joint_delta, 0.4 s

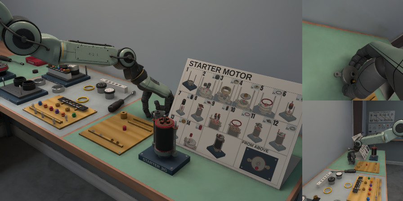R joints -36 35 41 -22 -44 38, 666 386 19, 0 0 -100, 98 18 0, 55, tips 20 19 149, 31 93 150, 8 93 150, -14 49 80. Torso joints 829. Base. Camera 764 -689 580, -10 90 -42, 99 11 -1

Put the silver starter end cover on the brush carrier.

R500500500500500500479t501519498i499490499m500490498r500500496 B500500500
